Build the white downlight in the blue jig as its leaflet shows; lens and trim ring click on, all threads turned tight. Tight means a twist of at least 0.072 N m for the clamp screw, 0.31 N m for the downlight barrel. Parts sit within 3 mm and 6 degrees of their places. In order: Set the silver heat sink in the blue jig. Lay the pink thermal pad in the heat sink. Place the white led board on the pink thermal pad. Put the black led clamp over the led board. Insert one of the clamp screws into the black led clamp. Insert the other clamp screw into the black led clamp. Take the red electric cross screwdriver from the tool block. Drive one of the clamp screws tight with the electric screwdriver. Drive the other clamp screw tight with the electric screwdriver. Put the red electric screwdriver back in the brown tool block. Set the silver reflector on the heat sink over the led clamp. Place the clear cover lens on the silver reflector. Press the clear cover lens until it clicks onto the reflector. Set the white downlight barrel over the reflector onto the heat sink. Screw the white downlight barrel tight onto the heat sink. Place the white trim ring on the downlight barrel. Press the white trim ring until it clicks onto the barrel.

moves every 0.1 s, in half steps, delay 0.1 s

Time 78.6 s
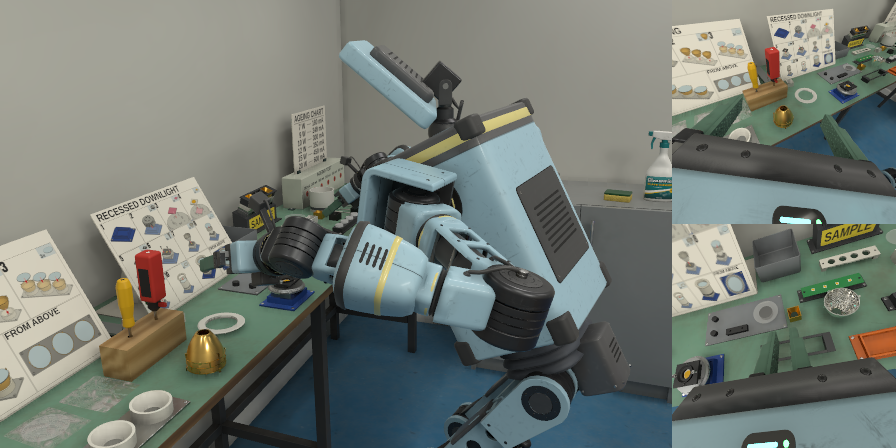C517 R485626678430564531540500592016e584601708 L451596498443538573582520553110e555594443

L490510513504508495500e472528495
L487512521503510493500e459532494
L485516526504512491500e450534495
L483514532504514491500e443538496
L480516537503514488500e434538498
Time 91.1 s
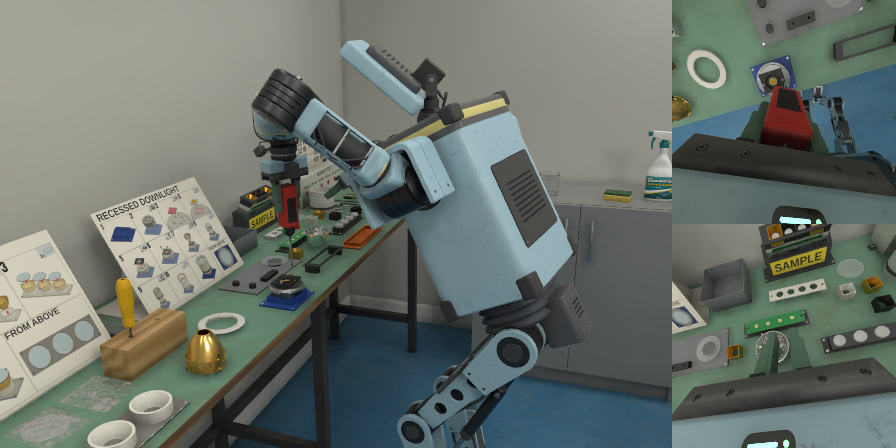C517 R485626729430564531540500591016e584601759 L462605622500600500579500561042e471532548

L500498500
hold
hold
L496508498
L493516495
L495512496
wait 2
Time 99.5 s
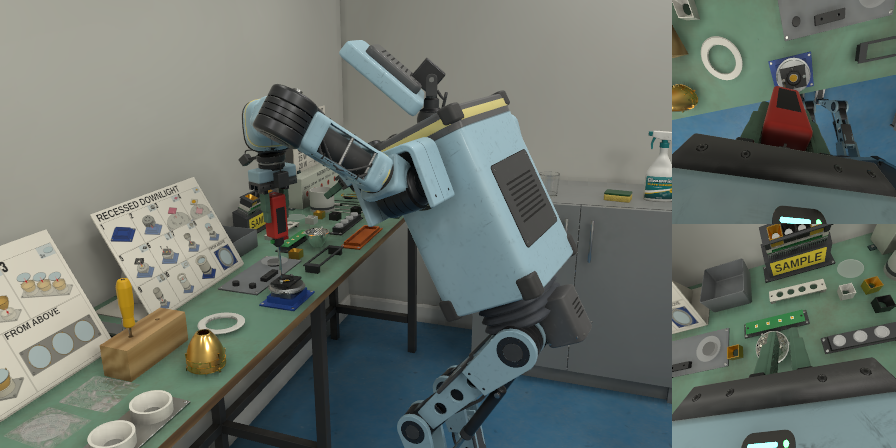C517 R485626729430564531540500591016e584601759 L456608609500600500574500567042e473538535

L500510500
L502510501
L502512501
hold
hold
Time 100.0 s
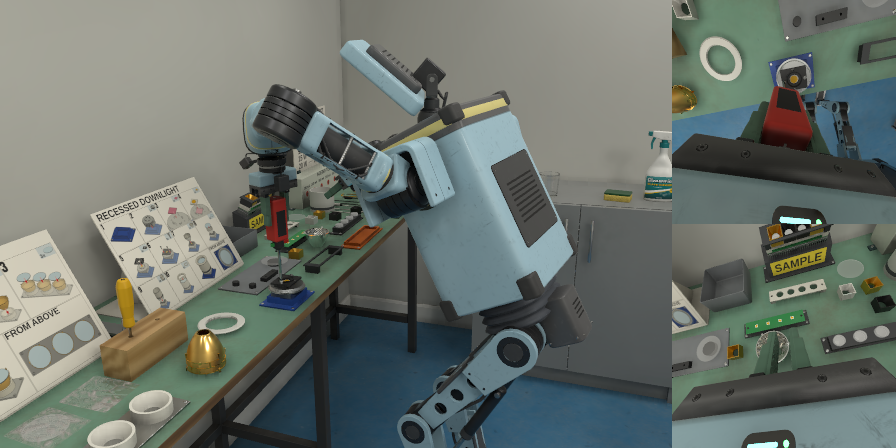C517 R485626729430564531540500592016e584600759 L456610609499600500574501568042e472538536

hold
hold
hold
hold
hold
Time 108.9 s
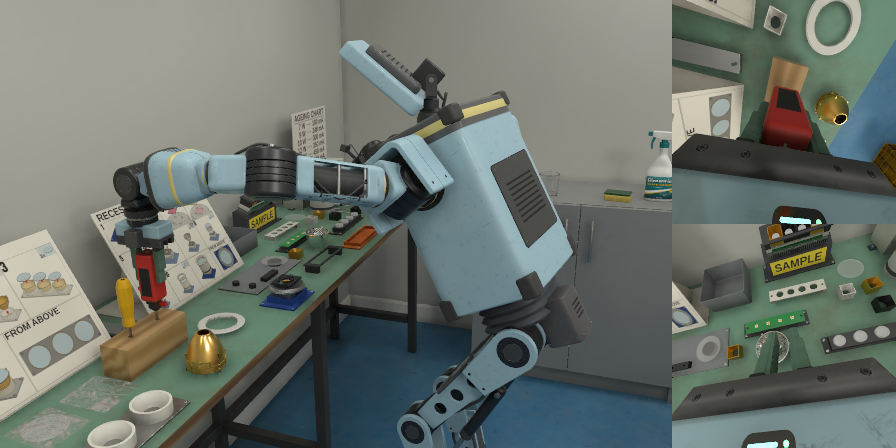C517 R485626729430564531540500591016e584601759 L393623554500600501594500465042e465563526

L501502498
hold
L500498500500500500500
hold
hold
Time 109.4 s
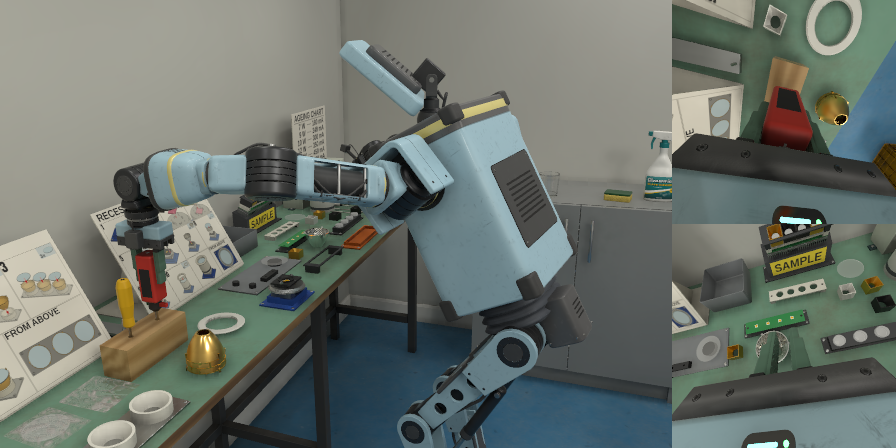C517 R485626729430564531540500591016e584601759 L393623554499600501594501465042e465563526

hold
R493516491500500500540 L500498500500500500518
R482538480500498500540
R472562469500498500540 L500484500
R465576464500498500540 L498464499498500499500
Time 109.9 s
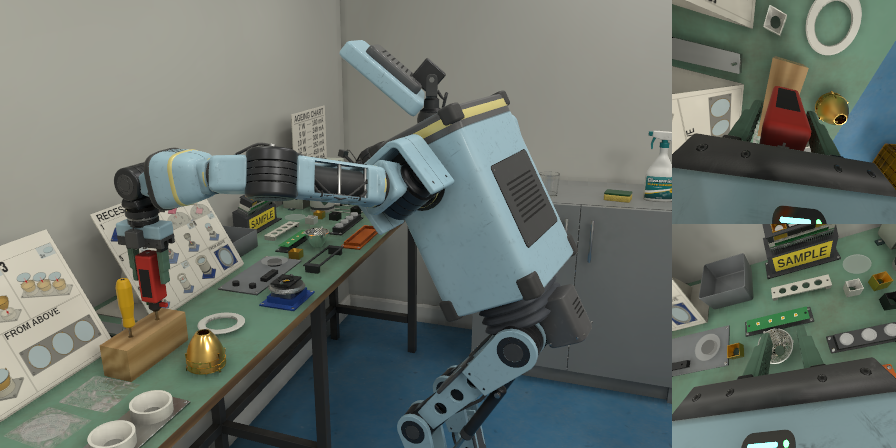C517 R482631726430564530540500592042e581603758 L394623554499600501594501465060e466563526

R469568465500498500540 L498436499
R479548476500498500532 L499418502501498498500
R489522489 L504424506504490500500
L506446511508482501500
R500500500 L509472515513472501500
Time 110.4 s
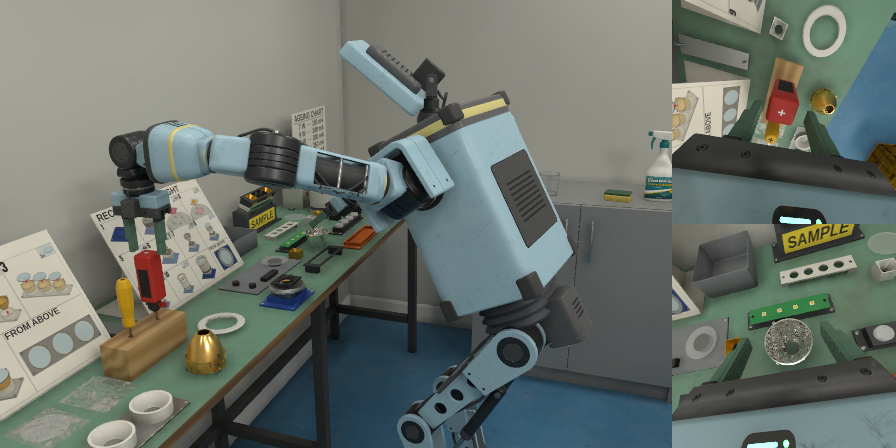C517 R476644720429564529538500592095e574611753 L394605554499600502595501469060e466557528

L510488517516468502500
L508498516516466502500
L508498518514466502500
L509498519515466500500
L509498519517468501500
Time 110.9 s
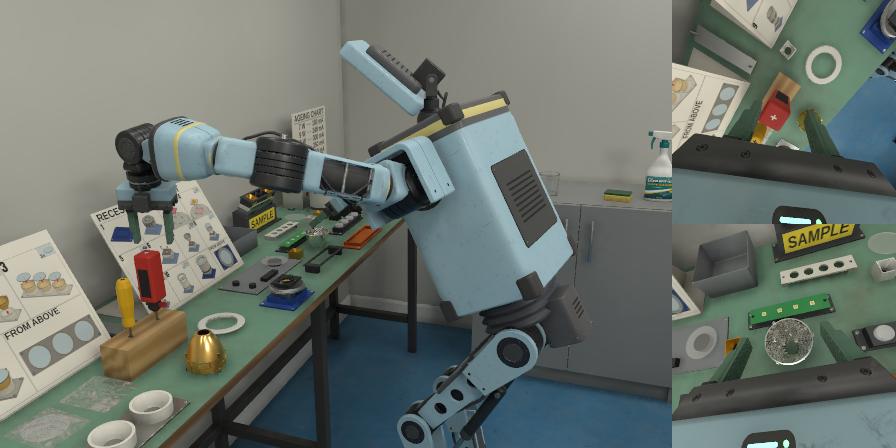C517 R476644720429564529538500592095e574612753 L396602559495599515600505499060e470558523

L508500516516468502500
L506498516516466502500
L506498516516466502500
L506498516514466502500
L508498516514466502500e512538477
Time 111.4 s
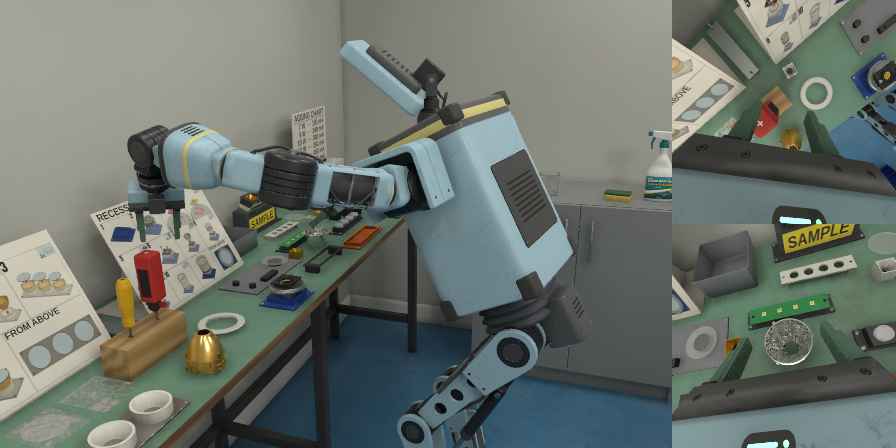C517 R476644720429564529538500592095e574611753 L398602563486595528595505531060e474563516

L507496514516466502500
L505496513516466504500
L505496513513468505500
L505496513512468507500
L504496512511466511500
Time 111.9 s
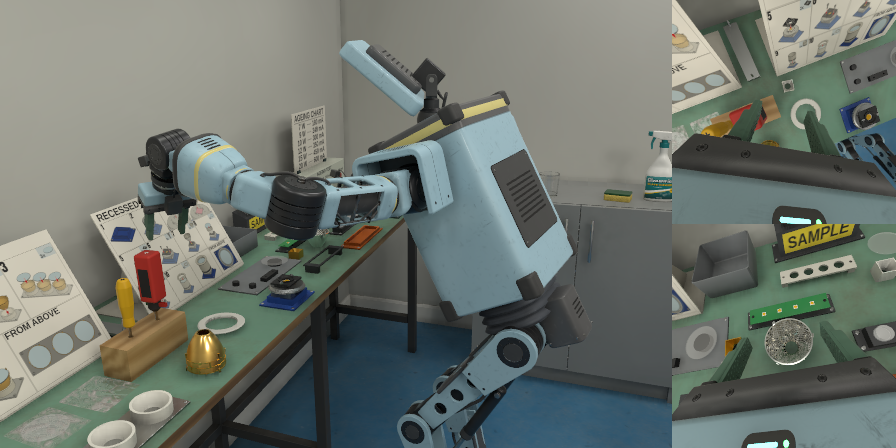C517 R476644720429564529538500592095e574611753 L400601567473590534581502559060e477574510

L502496512507466514500
L502494510507466514500
L504494510507468514500
L505494509507466514500
L503492508507466514500
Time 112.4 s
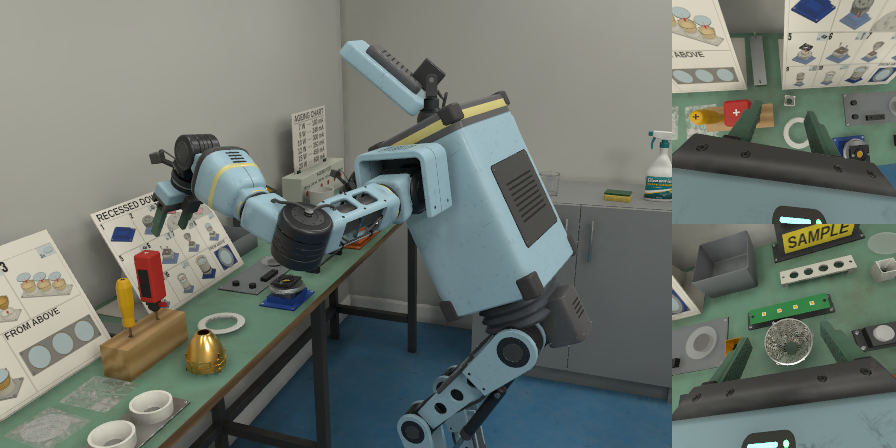C517 R476644720429564529538500592095e574611753 L401600569452583529558505581060e479587507

L503492508507466514500
L505494509507468514500
L506496507507468514500
L506494507505466513500
L506494507505466513500
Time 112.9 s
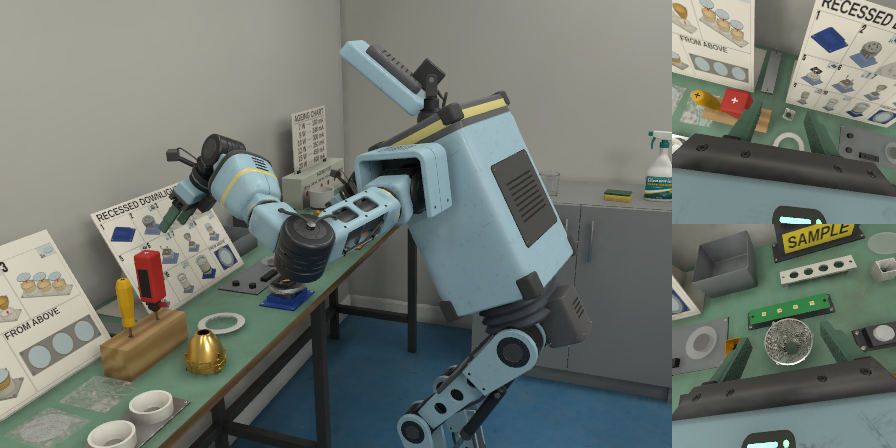C517 R476644720429564529538500592095e574611753 L402598571434573517529504596060e480593507

L508494508507468514500
L508496508508470512500
L505496504505476509500
L503498503504484506500
L502498501503490503500
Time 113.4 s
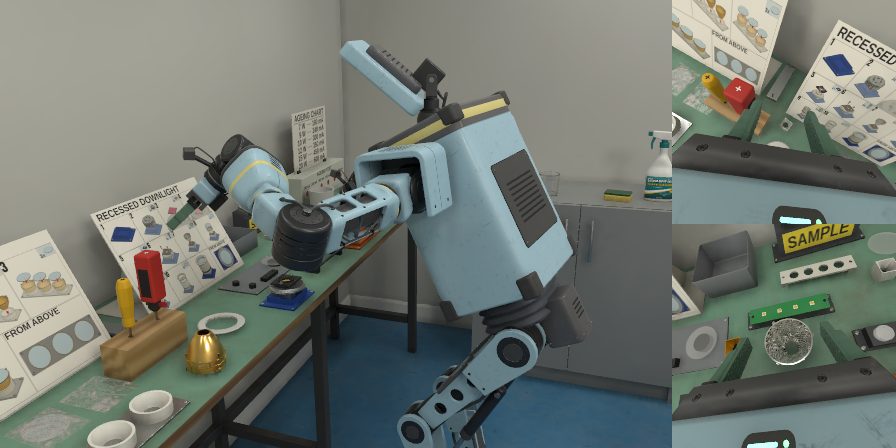C517 R476644720429564529538500592095e574611753 L404596573424565501502500600060e479587507

hold
hold
hold
R497504501500494500500
R495508502500488500500
R492512503500482500500
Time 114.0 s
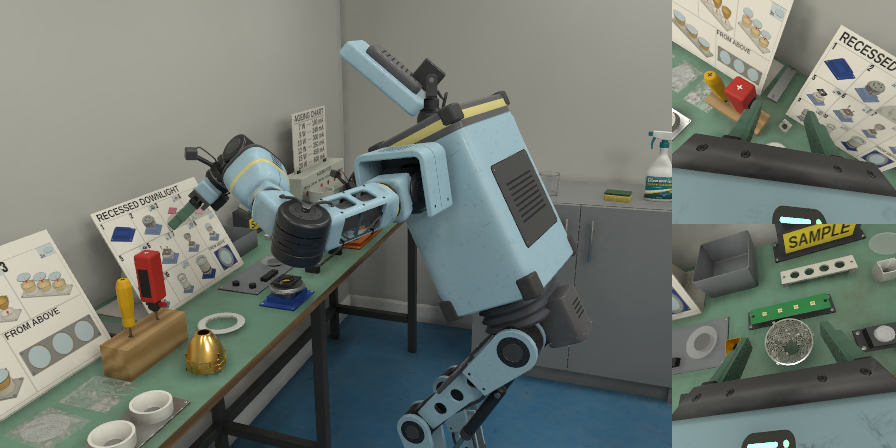C517 R476645720429564528537500593095e575611753 L404596573423564500499499600060e479586508

R488516502500476500500
R488520504500474500500
R490524504500476500500
R493526501500482500500
R496528500500490500500
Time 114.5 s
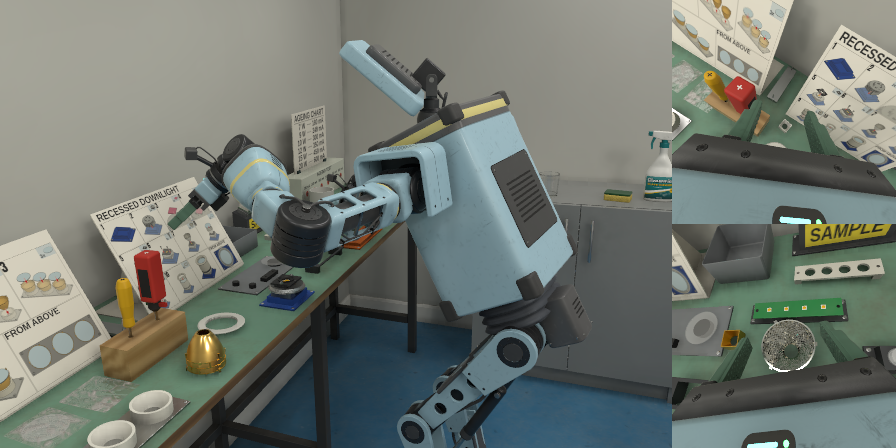C517 R473649721425564513517500598095e579610755 L404596573423564500499499600060e479586508

R498526499
R500524500
R500514500
hold
hold
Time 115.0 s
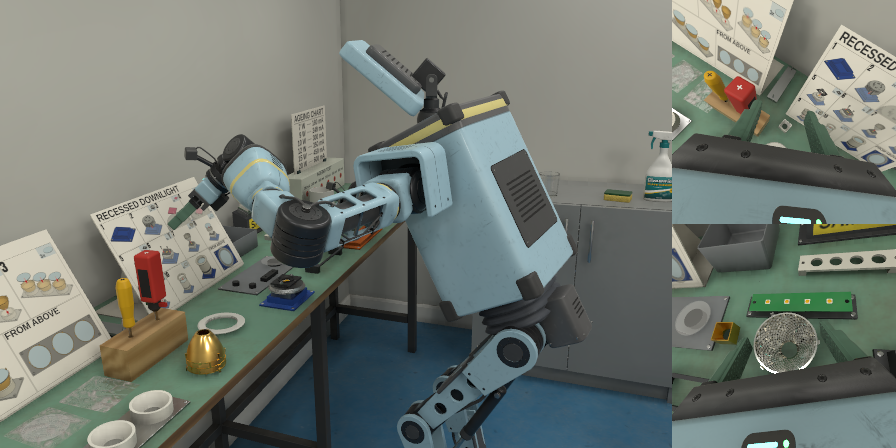C517 R473656721424564510513500599095e580613755 L404596573423564500499499600060e479586508

R500500500500500500497
R500500500500500500496
R500500500500500500497
hold
R500500500500500500497
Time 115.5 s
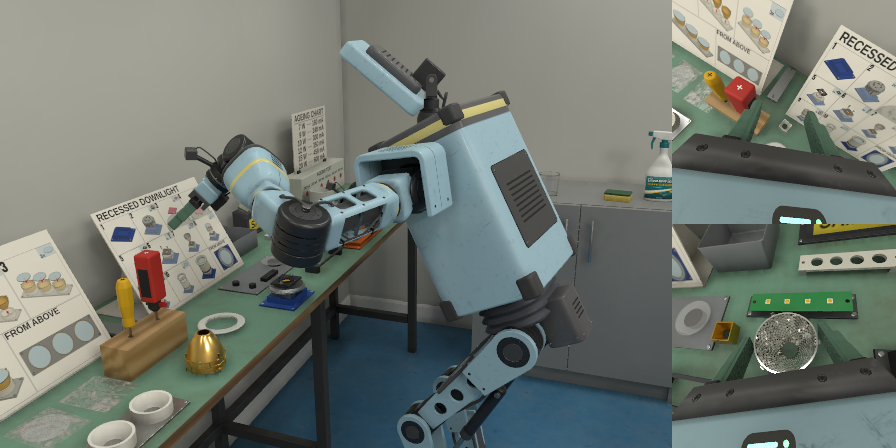C517 R473656721424564510513500599089e580613755 L404596573423564500499499600060e479586508

hold
R500500500500500500497
hold
R500500500500500500497
hold
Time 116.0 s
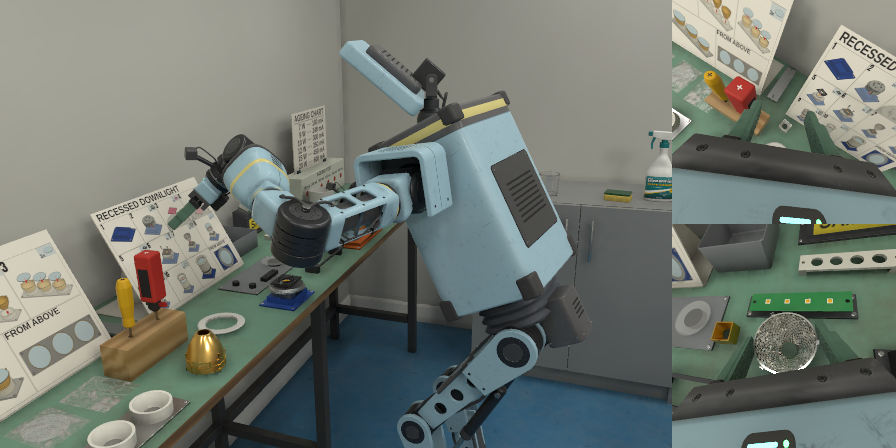C517 R473656721424564510513500599082e580613755 L404596573423564500499499600060e479586508

hold
hold
R500480500
R502458494
R510434476
R517422455
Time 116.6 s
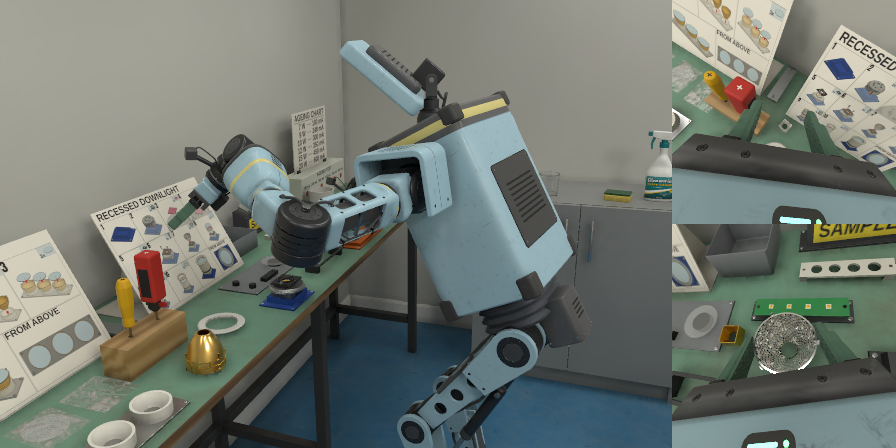C517 R473650720424564510513500599082e580611755 L404596573423564500499499600060e479586508

R520416446
R520420446
R517436455
R510458470
R505480487
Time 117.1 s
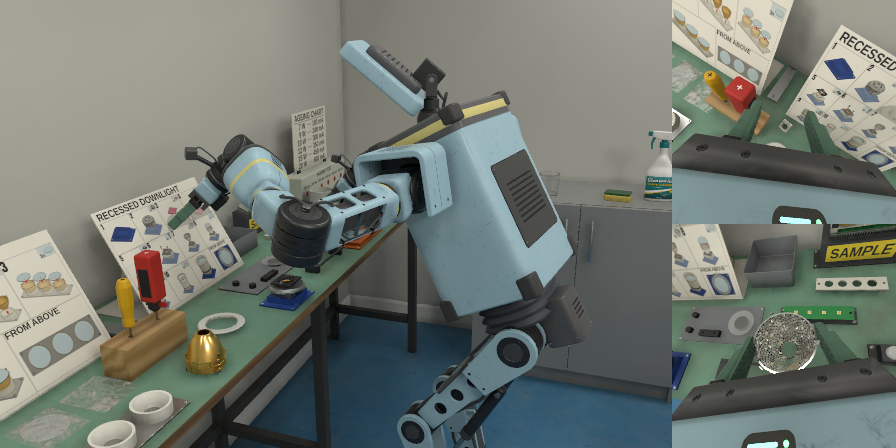C517 R478630707424564510513500599082e574603756 L404596573423564500499499600060e479586508

hold
hold
R498500499
hold
B499499506
B498498516
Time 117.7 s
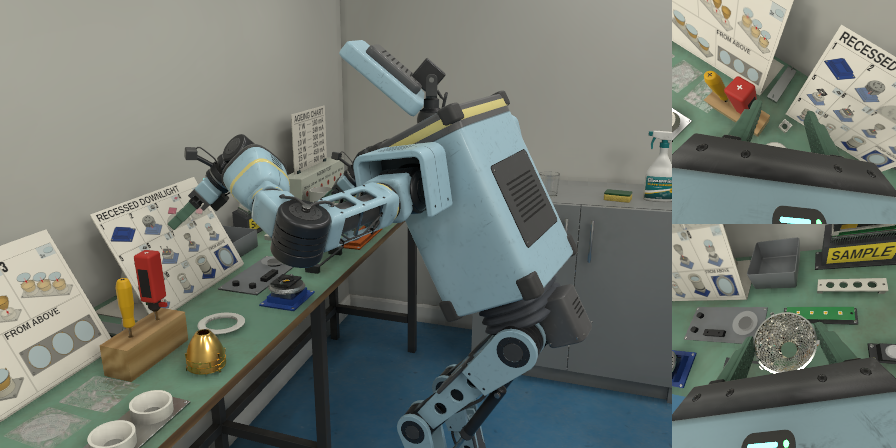C517 R478628706424564510513500599082e573602755 L404596573423564500499499600060e479586508

L502500501 B497497528
B496496539
B495495549
B494494559
B493493566
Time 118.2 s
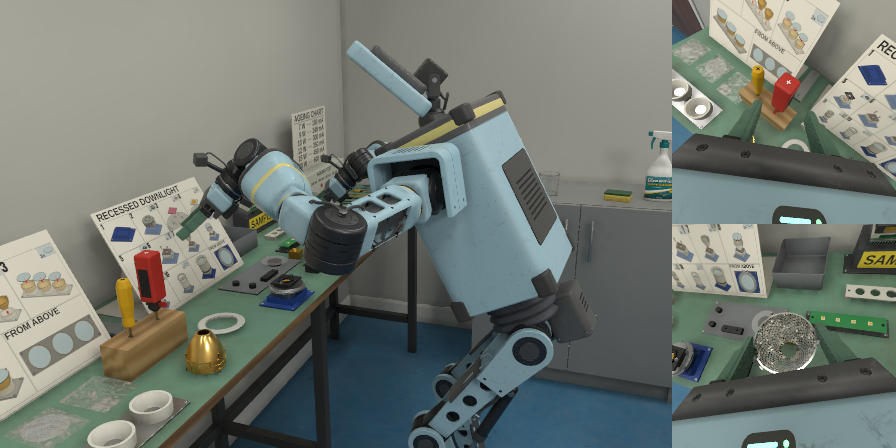C517 R469628692423564499499500600082e560602754 L414596550424564490486499599060e495586497

B493492572
B492491576
B492491579
B492491579
L500500500498500499500 B492491579
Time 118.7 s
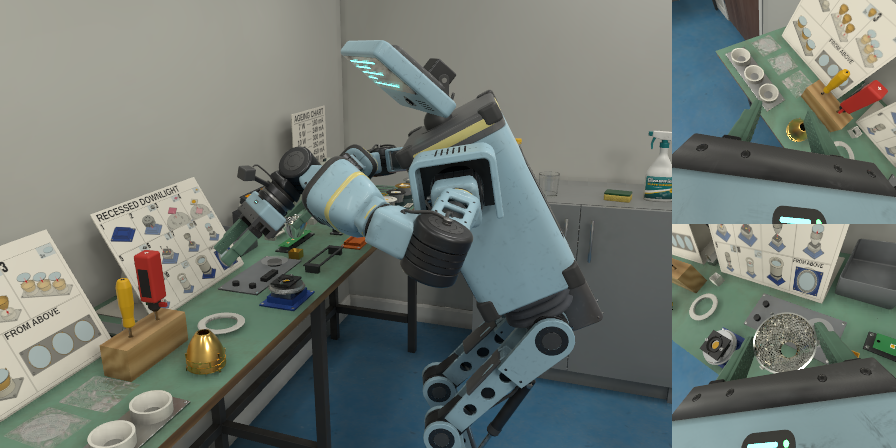C517 R459628661427564478472500596082e529602746 L445596509430564469459499591060e535586481

B492492575
B493492571
B494493565
B494494557
B495495548
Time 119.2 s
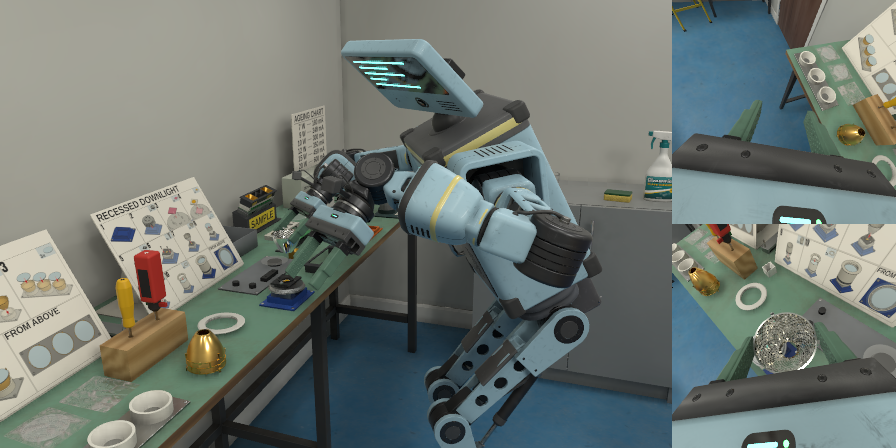C517 R457628629435564460447500585082e501602729 L484596479441564451437500577060e579586476

B496496538
B497497527
B498498515
hold
hold
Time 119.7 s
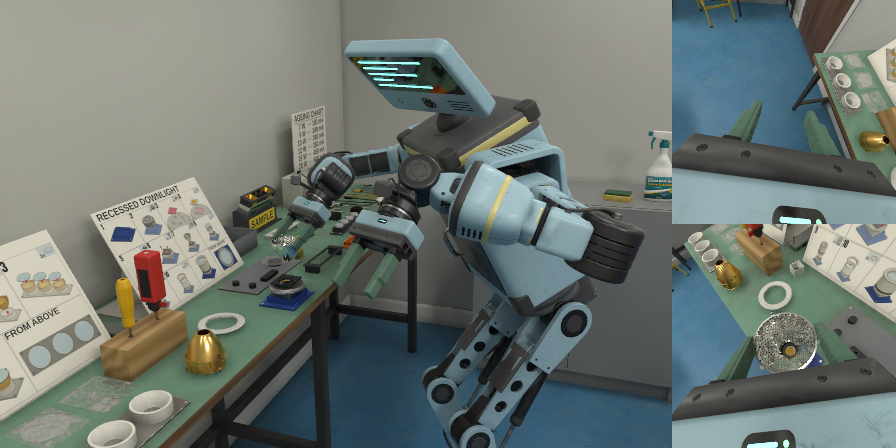C517 R459628616440564453439500579082e490602719 L501596470446564445429500570060e600585478

R500500500
hold
hold
R500514500
R499530497
R499536497
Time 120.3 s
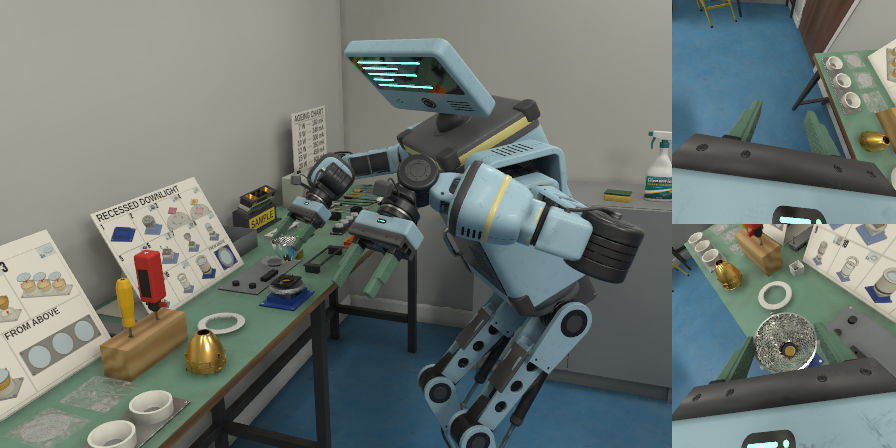C517 R459629617440564453439500579082e490603719 L501596471446564445429500570060e600585478

R499532497
R501520498
hold
hold
hold
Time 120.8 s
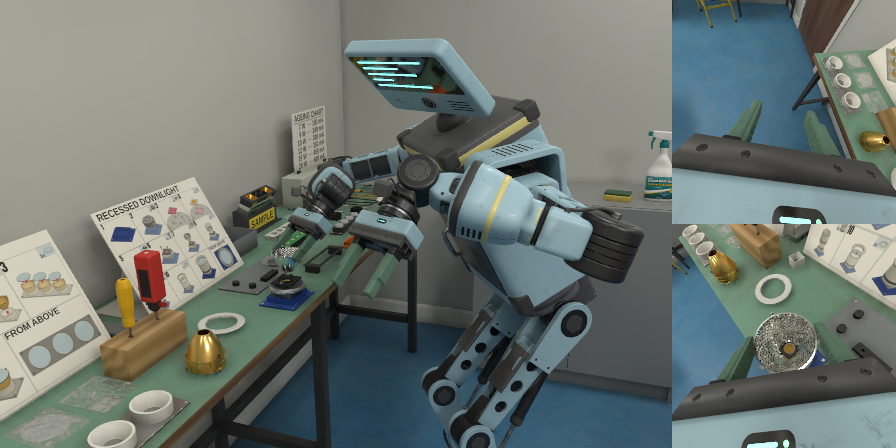C517 R459636616440564453439500579082e491606719 L501596471446564445429500570060e600585478

hold
R494508493
R490514487
R493518491
R498516495
R499516497
R500516500
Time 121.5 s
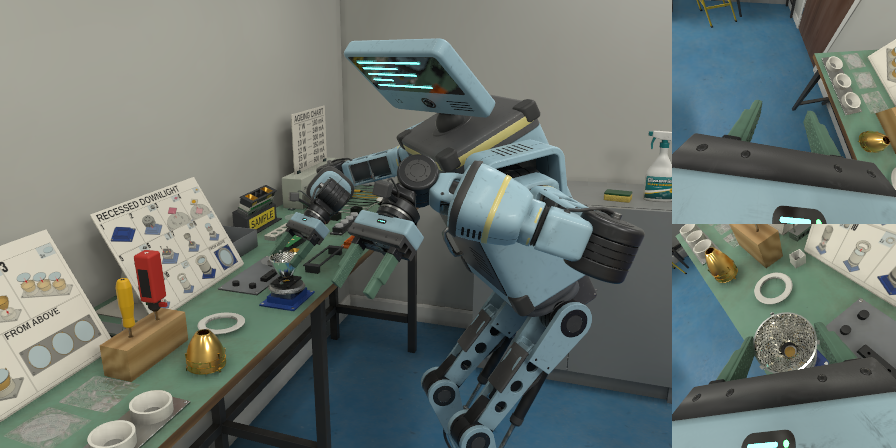C517 R457639614440564453439500579082e491608717 L501596470446564445429500570060e600585478

R500510500
hold
hold
hold
R500500500500500500514
hold
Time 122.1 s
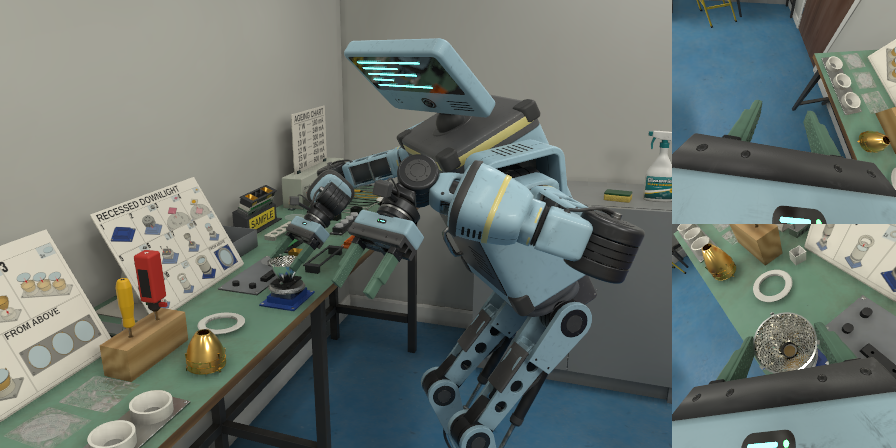C517 R457641614440564453439500579082e491609717 L501596471446564445429500570060e600585478

hold
hold
R500490500
R500470500
R499454513500502500500
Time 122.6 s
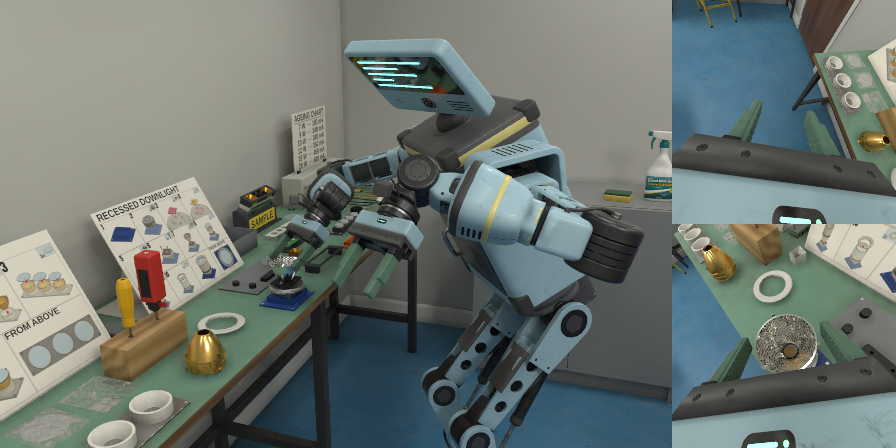C517 R457640614440564453439500579096e491609717 L501596471446564445429500570060e600585478

R496450535501504498500
R493462564501506498500
R493482590501508498500
R491500606501508498497
R489514610503510497500
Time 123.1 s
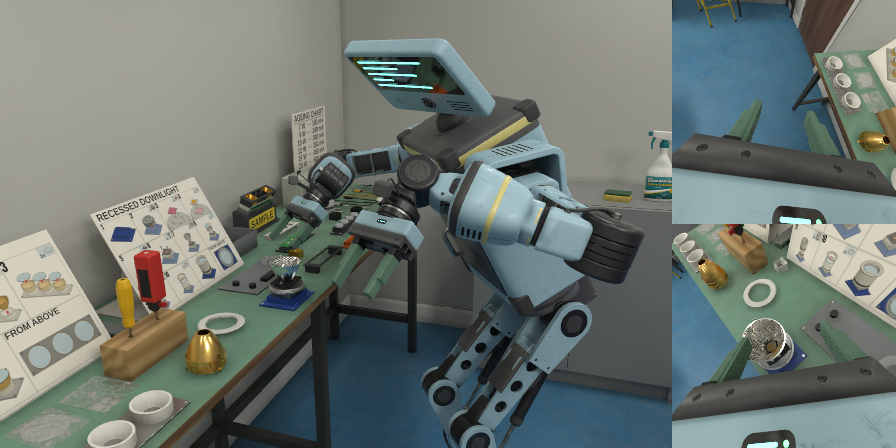C517 R456630630438565456443500582095e495602728 L501596470446564445429500570060e600585478

R489528606503510497500
R486540600502510496500
R484548597502510496500
R477552597502512496500
R474552593502514496497
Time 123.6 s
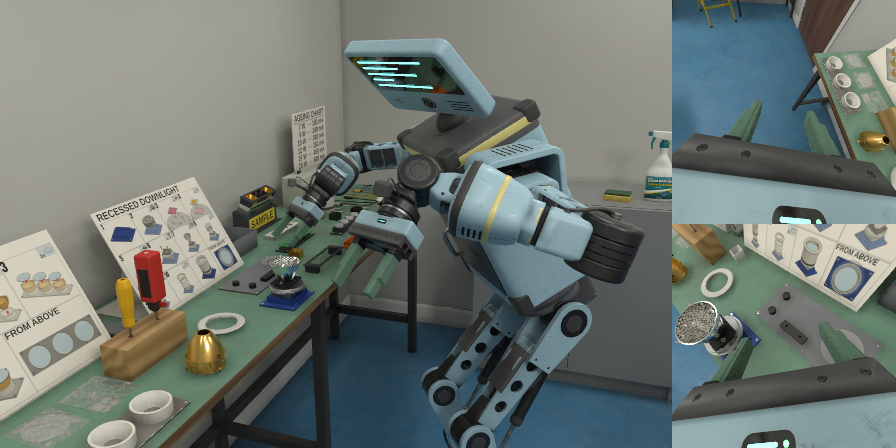C517 R452640658436568464450500587093e513599748 L501596471446564445429500570060e600585478

R472550593502516494500
R474544583504514495500
R479530561503510497500
R487516536501506498500
R495506513
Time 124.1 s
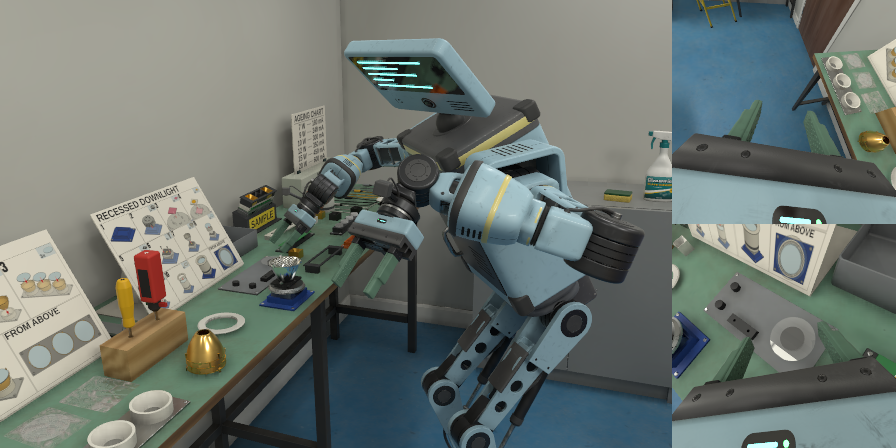C517 R446651678435571472461500592090e524597756 L501596471446564445429500570060e600585478

hold
R500500500
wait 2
R494510498
R487522495
R483532493
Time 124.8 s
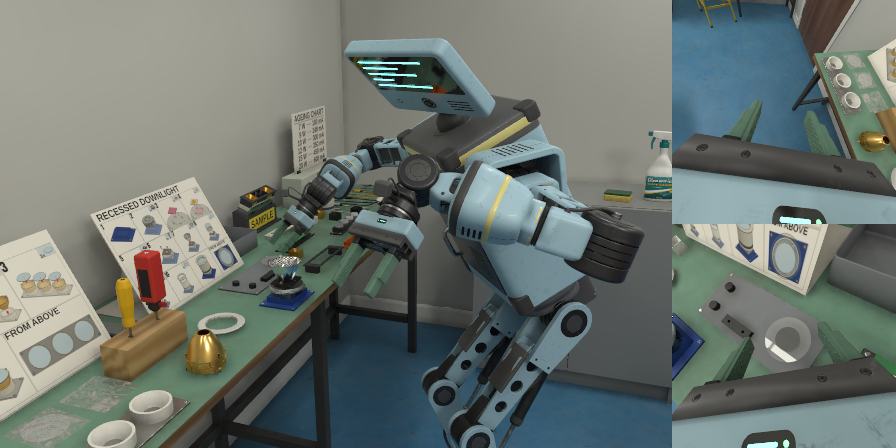C517 R445653679435571473461500592090e524597756 L501596471446564445429500570060e600585478

R484534491
R491532496
R496526498e492504494
R500512500
R500502500
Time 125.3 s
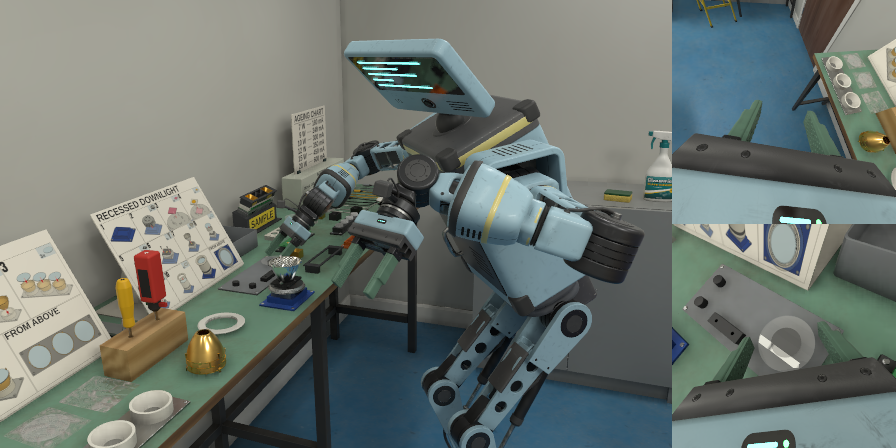C517 R443661678435571472461500592090e521600754 L501596471446564445429500570060e600585478

hold
R500500500500500500497
hold
R500500500500500500497
hold
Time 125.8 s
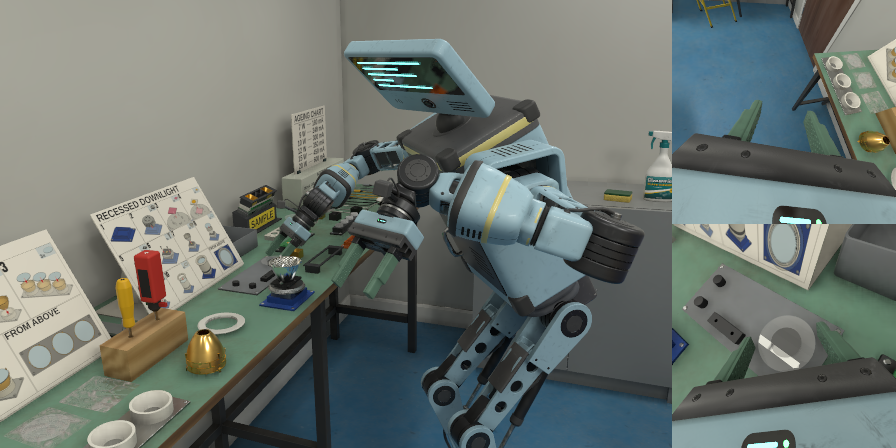C517 R443660678435571472461500592084e521600754 L501596471446564445429500570060e600585478

R500500500500500500497
hold
R500500500500500500497
hold
R500500500500500500497
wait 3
R500482500
R501462492
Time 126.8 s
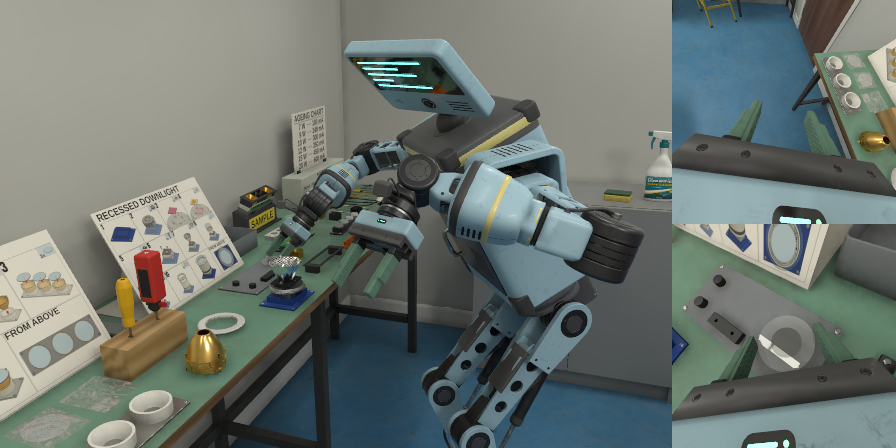C517 R443661678435571472461500592078e521600754 L501596471446564445429500570060e600585478

R506448466500498500500
R511442437500494500500
R514440419502490501500
R518442414502490501500
R523444412500488500500
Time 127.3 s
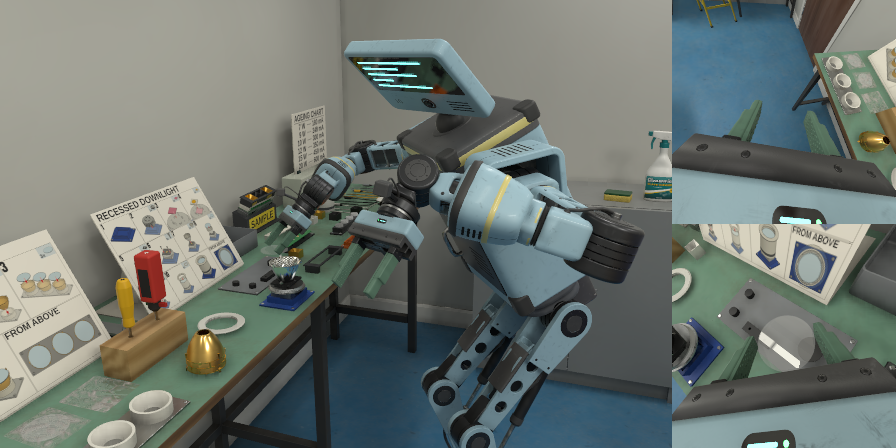C517 R444647666436571470458500591078e515599750 L501596471446564445429500570060e600585478

R525446413500488500500
R526448411500488500500
R529454410500486500500
R530458406500486500500e446490437
R530468406500486500500
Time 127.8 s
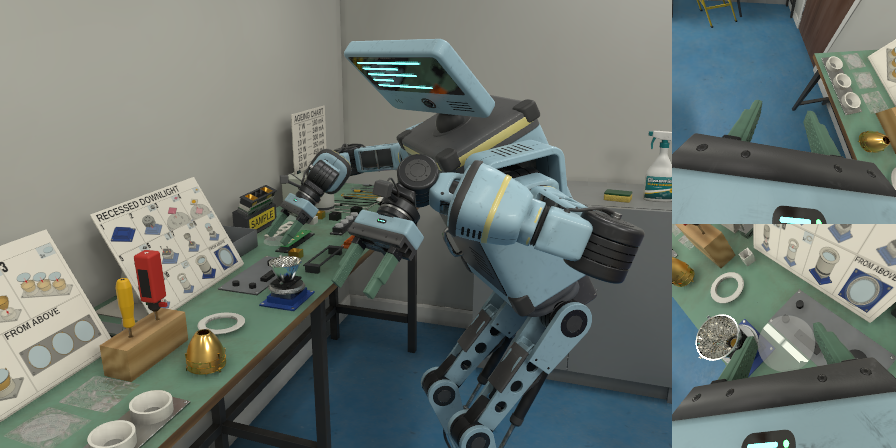C517 R451633642440571463448500585078e501599737 L501596471446564445429500570060e600585478

R528486406500488500500
R527504409500490500500
R518512430498494499500
R510516454498496499500
R505512478
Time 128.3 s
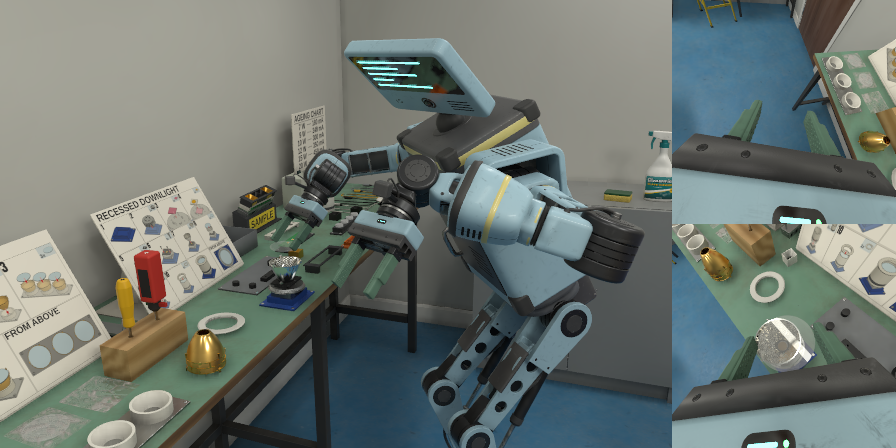C517 R458630619444571458440500580078e490600719 L501596470446564445429500570060e600585478

R500504494
hold
hold
hold
R497508497
R497518492
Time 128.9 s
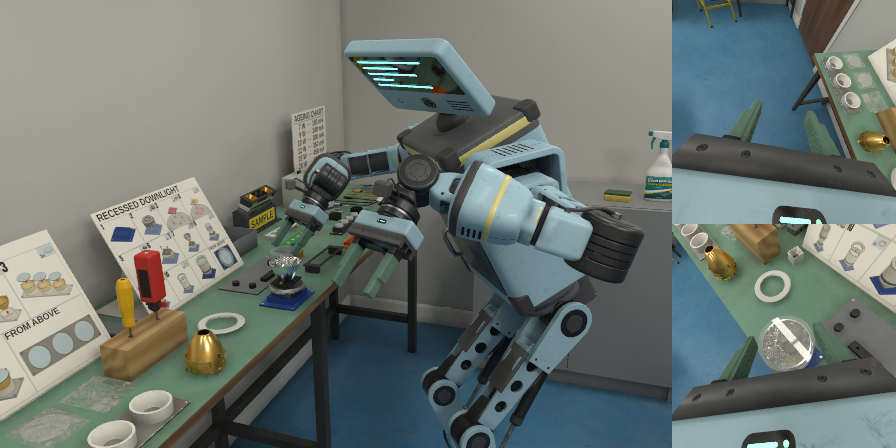C517 R458632616444571457439500579078e489601716 L501596471446564445429500570060e600585478

R497522492
R497518497
R498516499
R500514500
hold
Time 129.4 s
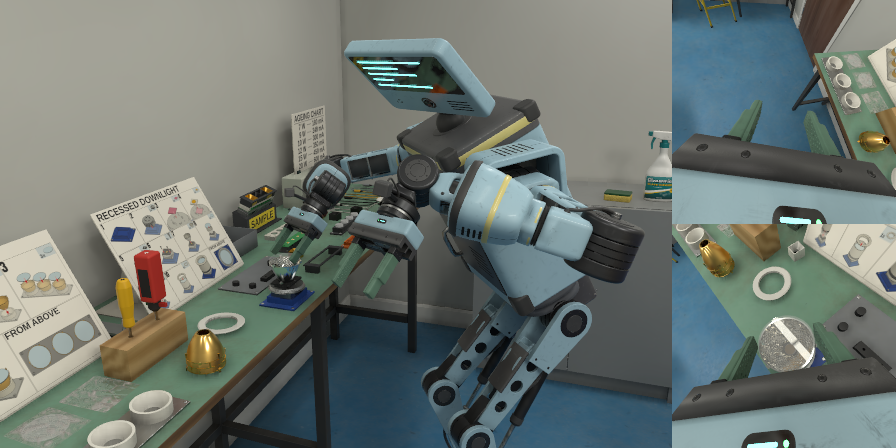C517 R457637615444571457439500579078e489604715 L501596471446564445429500570060e600585478

R500502500
hold
hold
R500500500500500500508
hold
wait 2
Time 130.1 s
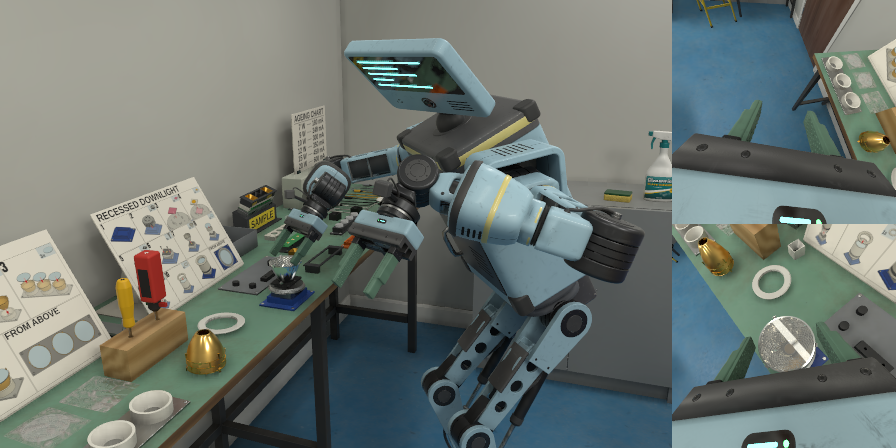C517 R457637615444571457439500579086e489605715 L501596471446564445429500570060e600585478

R500494500
R500484500
R500482500
R500490500
hold
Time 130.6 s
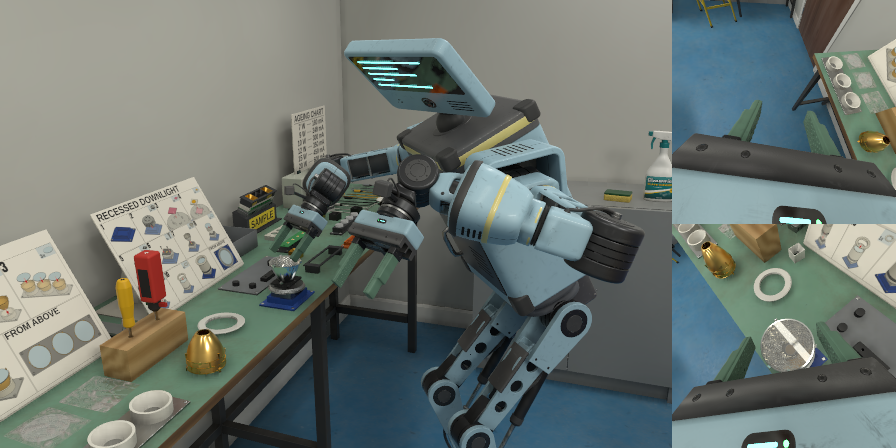C517 R457635615444571457439500579086e489603715 L501596471446564445429500570060e600585478

R500500500
R500500500500500500465
hold
hold
hold
hold
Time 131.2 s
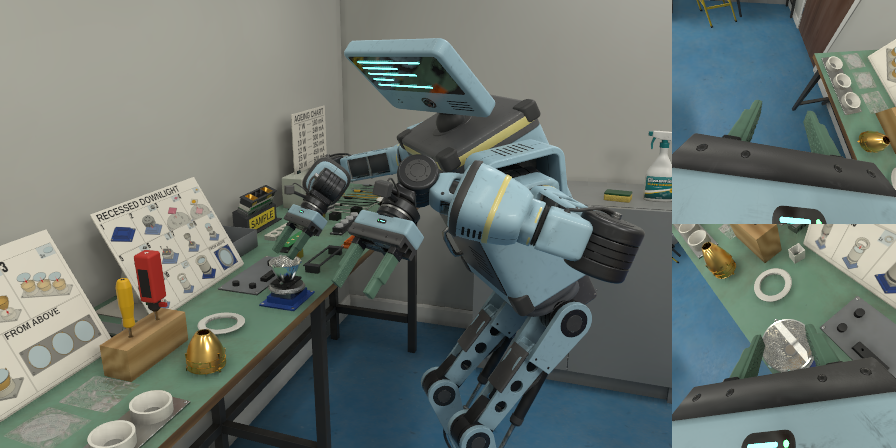C517 R457635615444571456439500579052e489603715 L501596471446564445429500570060e600585478

hold
R500502500
R500510500
R500518500
R500520500
R500518500
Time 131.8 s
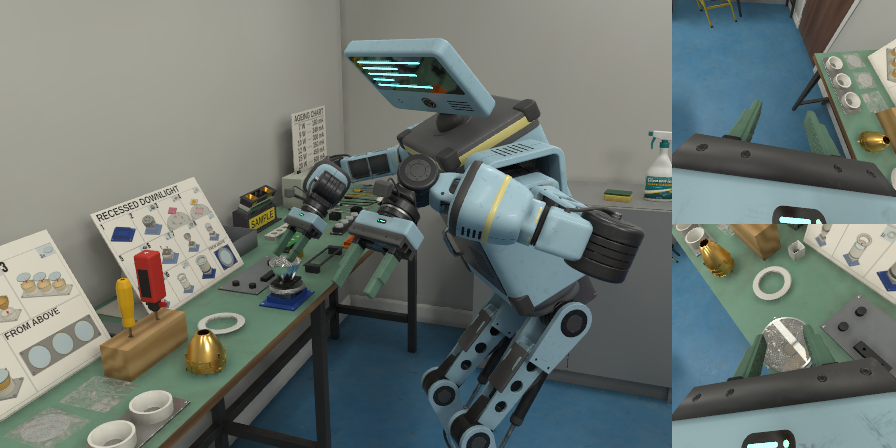C517 R457637615444571457439500579051e489604715 L501596471446564445429500570060e600585478

R500522500
R500528500
R501528503
hold
hold
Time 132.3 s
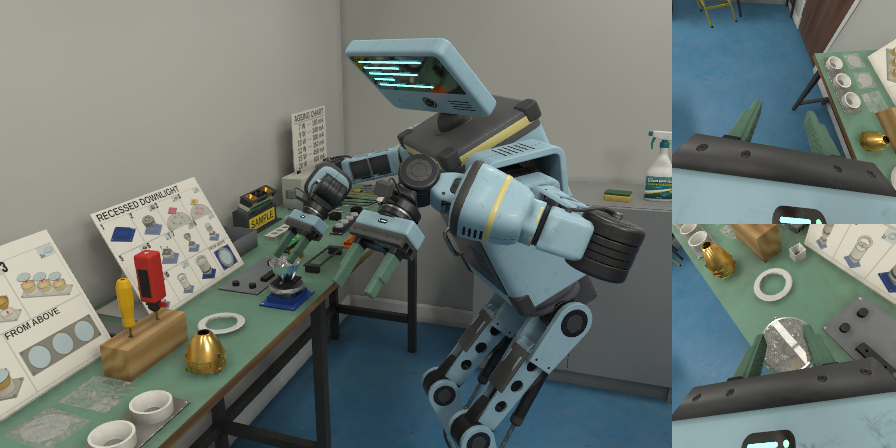C517 R457637614443569455439500579051e490605716 L501596471446564445429500570060e600585478

hold
R499510502
R499490502504500495540
R499462502502500496540
R500434500501500498540
R502438501500500500540
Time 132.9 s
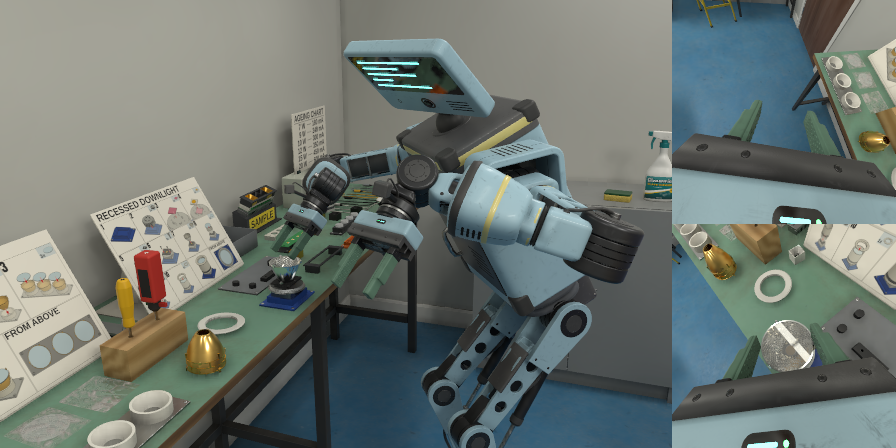C517 R457632615444570456439501579077e489603715 L501596471446564445429500570060e600585478

R501456498500500500500
R500478500
hold
hold
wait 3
B500498497
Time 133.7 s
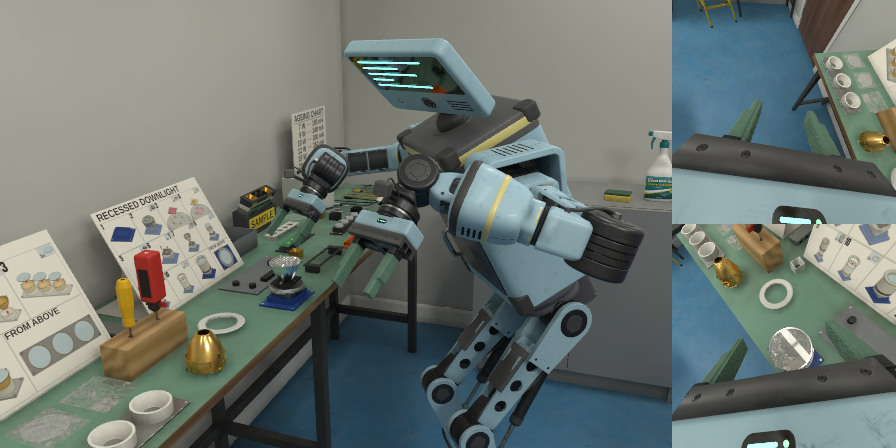C517 R457624615444571456439501579110e487598715 L501596471446564445429500570060e600585478

B501494490
B502487480
B504480469
B504474460
B504470453
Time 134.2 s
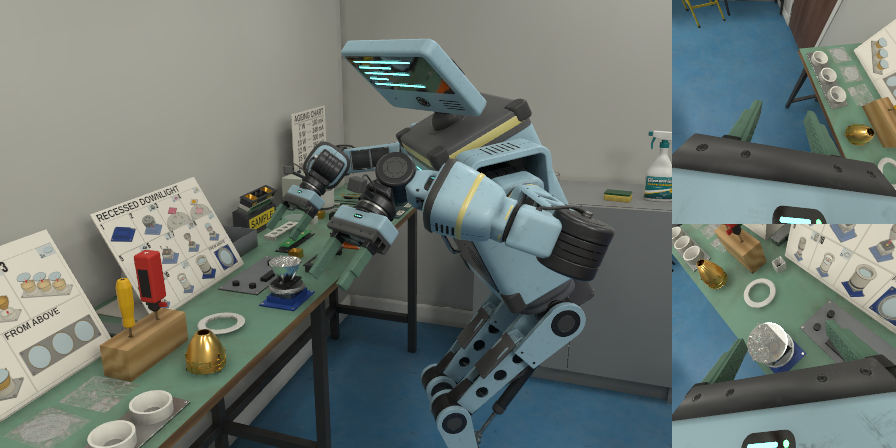C517 R455624630441571460445501583110e491598725 L488596483443564449434500575060e590585482

B504467448
B505466446
B505466446
B505467448
B504470453
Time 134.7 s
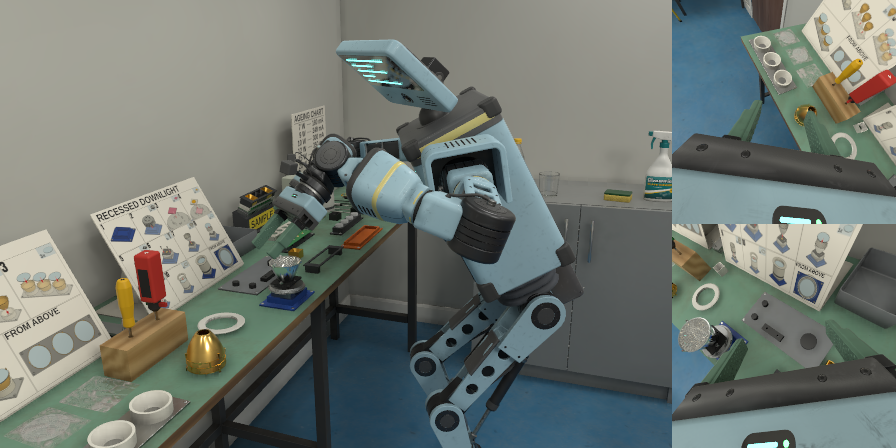C517 R453624675435571472462501592110e506598760 L457596524434564461450500586060e558585502

B503474459
B503479468
B503486478
B501493489
hold
